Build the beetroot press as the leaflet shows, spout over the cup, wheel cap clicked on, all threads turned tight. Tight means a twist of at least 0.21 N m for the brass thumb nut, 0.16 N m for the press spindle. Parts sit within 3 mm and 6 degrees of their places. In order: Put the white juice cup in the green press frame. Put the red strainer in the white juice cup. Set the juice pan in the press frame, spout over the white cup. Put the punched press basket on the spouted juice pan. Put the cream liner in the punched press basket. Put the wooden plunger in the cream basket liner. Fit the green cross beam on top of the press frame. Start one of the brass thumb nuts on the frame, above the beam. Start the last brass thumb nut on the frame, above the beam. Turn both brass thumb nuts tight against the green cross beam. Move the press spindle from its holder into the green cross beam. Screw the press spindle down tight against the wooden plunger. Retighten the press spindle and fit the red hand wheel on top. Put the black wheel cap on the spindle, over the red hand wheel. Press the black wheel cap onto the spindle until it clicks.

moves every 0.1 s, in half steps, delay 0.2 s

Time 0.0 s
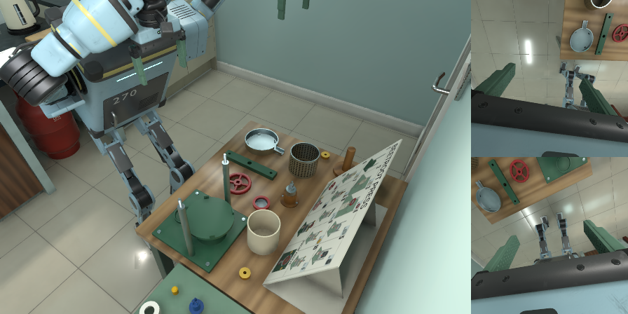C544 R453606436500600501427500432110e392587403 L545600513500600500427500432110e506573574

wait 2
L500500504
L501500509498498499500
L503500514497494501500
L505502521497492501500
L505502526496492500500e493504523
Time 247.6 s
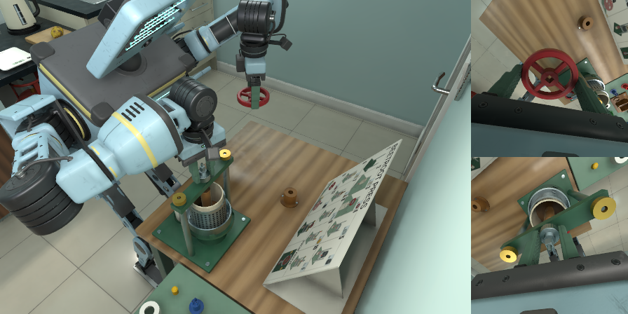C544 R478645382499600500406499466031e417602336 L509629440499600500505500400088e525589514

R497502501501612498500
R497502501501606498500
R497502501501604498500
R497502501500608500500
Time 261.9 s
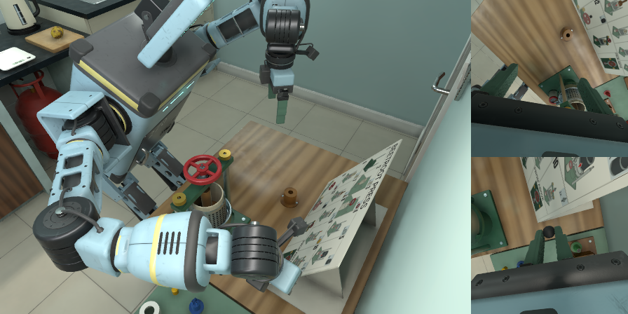C544 R511656335519592534588499452019e426616326 L524629425498600500510500400102e530586501

R426422581500474500500
R427426583e451472498
R430432589501498503500
R431438596
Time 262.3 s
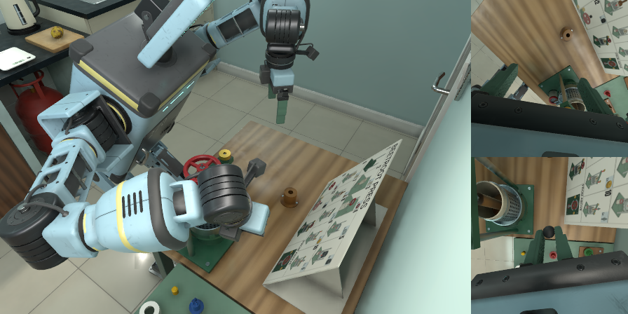C544 R497641351514592536594499466019e415611326 L524629425498600500510500400102e530586501

R433448601
R436460604
R448476591
R466492566
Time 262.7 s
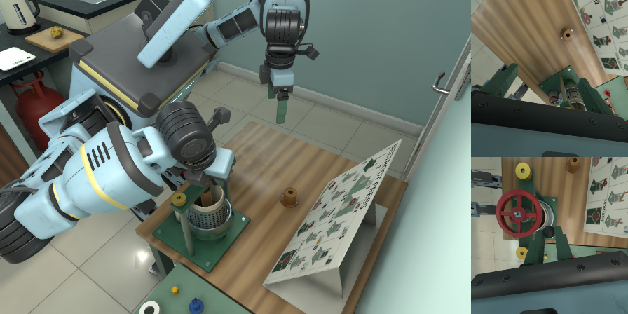C544 R481628375514592536594500466019e408607326 L524629425498600500510500400102e530586501

R482500540
R494502517
hold
hold
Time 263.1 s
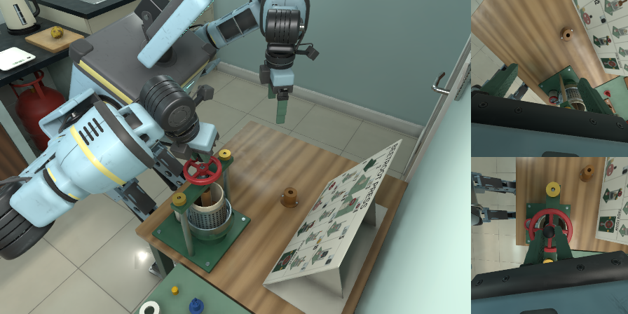C544 R478628382513592537594500466019e408606326 L524629425498600500510500400102e530586501

R501512498
R499524497
R499524497
R500518500
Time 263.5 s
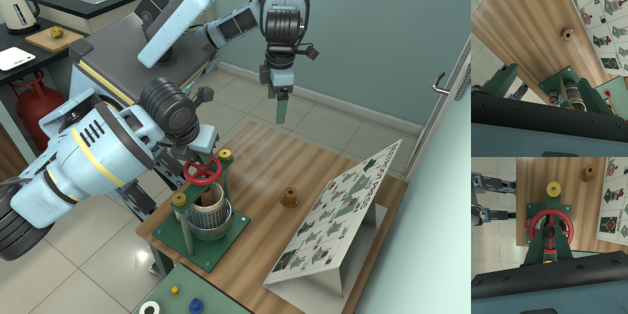C544 R478631382513592537594501466019e407607326 L524629425498600500510500400102e530586501

R500512500
hold
hold
R501502498
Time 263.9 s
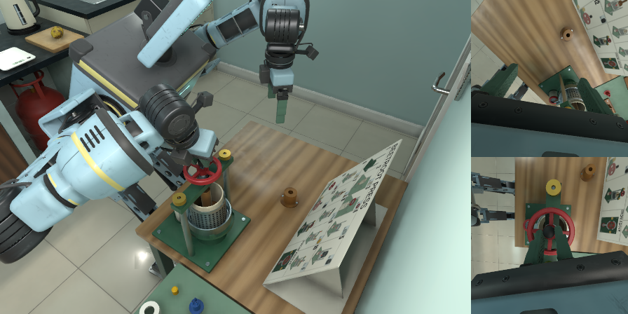C544 R478632382514592538594500466019e406608326 L524629426499600500510500400102e530586501

R500492500
R500490500
hold
hold
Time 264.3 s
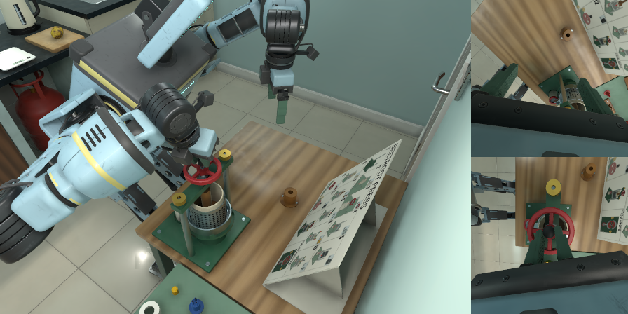C544 R478631382513592537594500466019e407608326 L524629425498600500510500400102e530586501

hold
R500510500
R500518500
R500514500
hold
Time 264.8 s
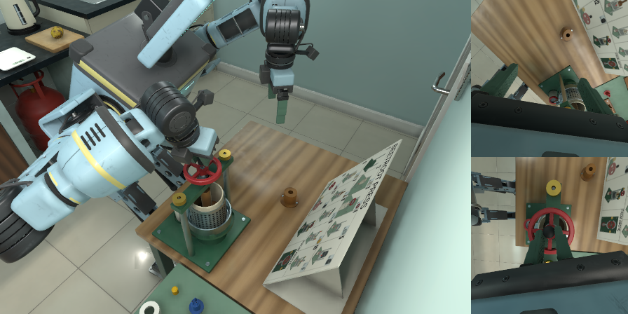C544 R478632382513592537594500466019e407608326 L524629425498600500510500400102e530586501

hold
hold
R501508503
R503516503
R502520505
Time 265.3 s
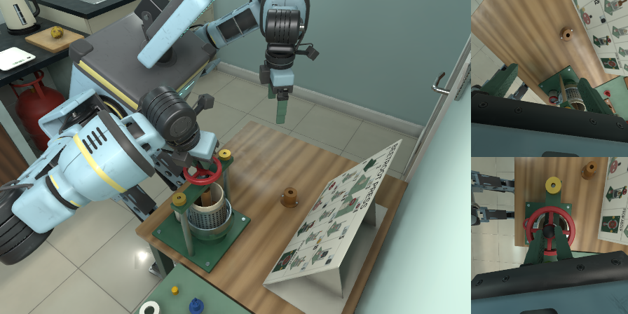C544 R478633382513592537594500466019e407609326 L524629425499600500510500400102e530586501

R502524505
R502524505
hold
hold
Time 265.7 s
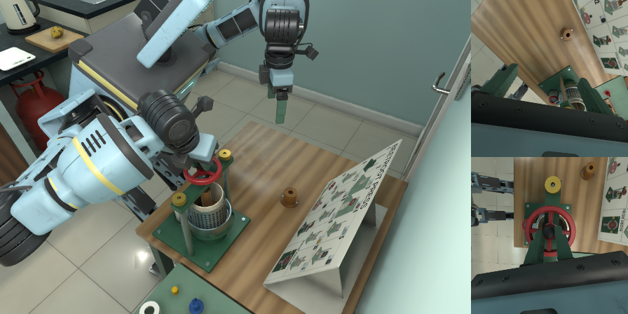C544 R478635382514592538594500465019e406610325 L523629425499600500510500400102e530586501

hold
R499508502
R498500499
R498500499
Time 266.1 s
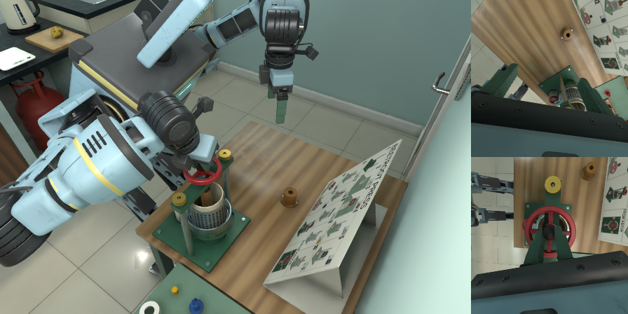C544 R478635382514592538594500465019e406610325 L524629425499600500510500400102e530586501

hold
hold
R500500500500500500513
hold
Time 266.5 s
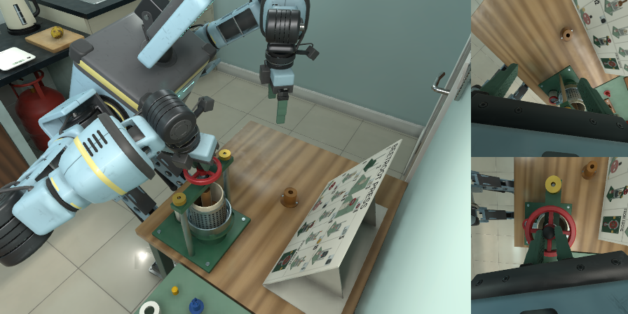C544 R478634382513592537594500466019e406610325 L524629425498600500510500400102e530586501

hold
hold
R500498500495500502500
R500492500483500506500
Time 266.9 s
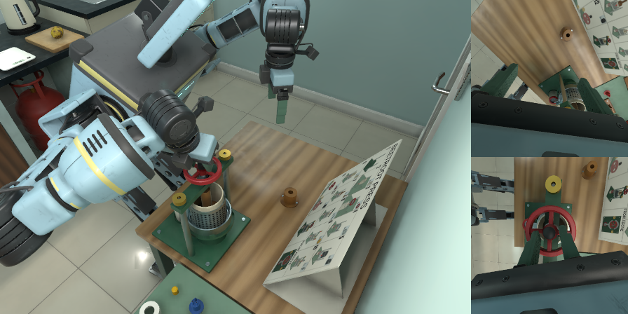C544 R478635382513592537594500466032e406610325 L524629425499600500510500400102e530586501

R502486501470500510500
R503482503458500514500e559440525
R503482503457500516500
R501484503467500513500
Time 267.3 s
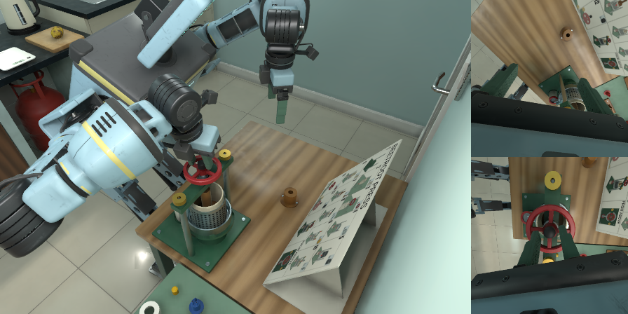C544 R478632382506598517594500466032e415601328 L524629425499600500510500400102e530586501

R500490500480500507500
hold
hold
hold
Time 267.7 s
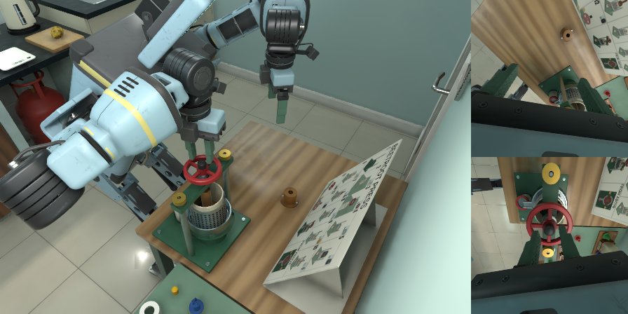C544 R478630382500600500594500466032e422595332 L524629425498600500510500400102e530586501

hold
R500500500500500500468
hold
hold
hold
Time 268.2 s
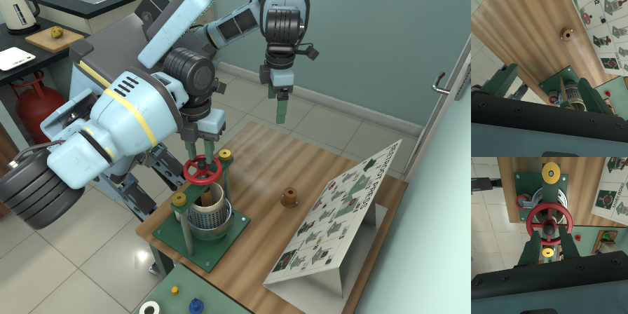C544 R478630382500600500594500466018e422595332 L524629425498600500510500400102e530586501

hold
hold
R500506500
R500514500
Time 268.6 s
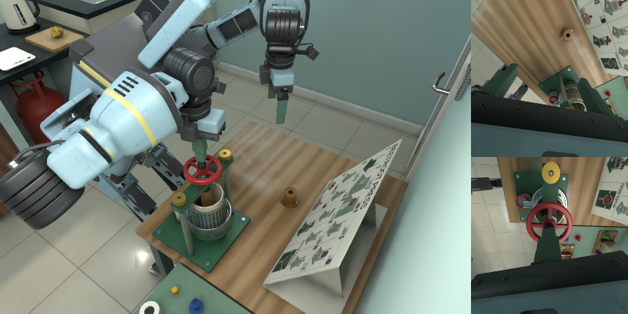C544 R478630382500600500594500466000e422595332 L524629425498600500510500400102e530586501

R498520499
R498520499
R500524500
R500532500
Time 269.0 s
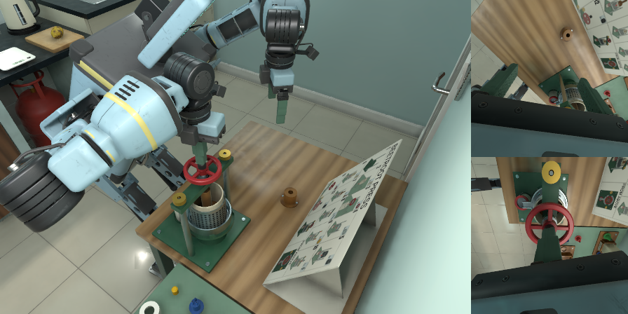C544 R478632382501600500594499466000e422596332 L524629426499600500510500400102e530586501

R500534500
hold
hold
R498520499
R498506499
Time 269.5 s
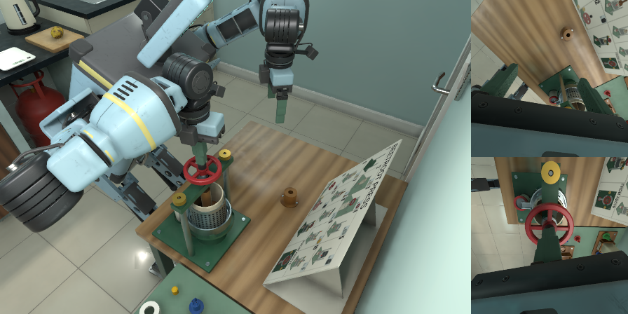C544 R478632382501600500594499466000e422596331 L523629426499600500510500400102e530586501

R500494500
R498484499
R498484499
hold
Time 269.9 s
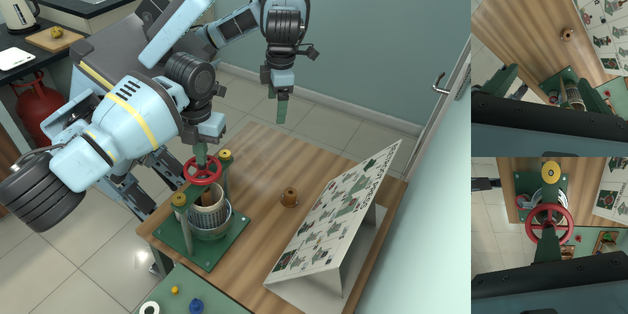C544 R478630382500600500594500466000e422596332 L524629425498600500510500400102e530586501

hold
hold
R500500500500500500536
hold
hold
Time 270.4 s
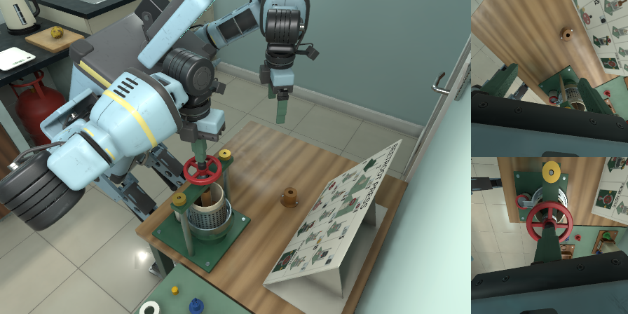C544 R478630382500600500594500466000e422595332 L524629425499600500510500400102e530586501

hold
hold
hold
R500506500
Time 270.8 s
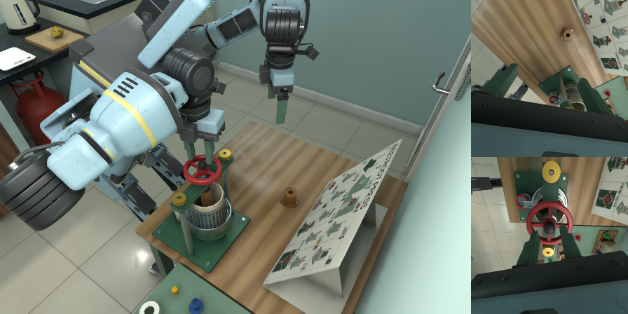C544 R478630382500600500594500466036e422595332 L524629425499600500510500400102e530586501

R502516501
R502522501
R500522500
R500518500
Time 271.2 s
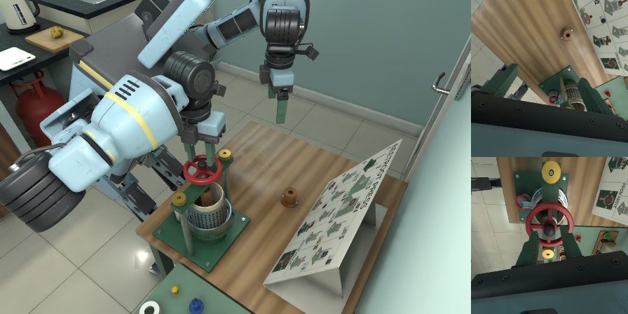C544 R478633382500600500594500466036e422596331 L524629425498600500510500400102e530586501

hold
hold
hold
R500500500500500500464
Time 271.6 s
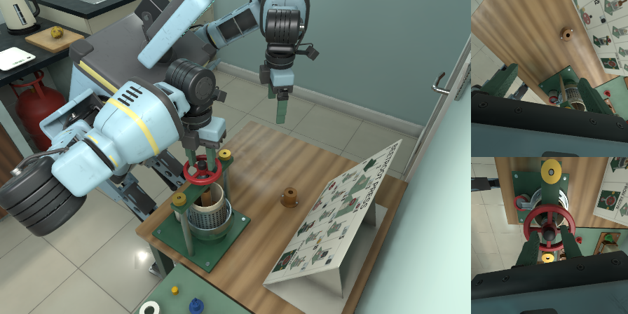C544 R478635382500600500594500466036e422597331 L524629425498600500510500400102e530586501

hold
hold
hold
hold
hold
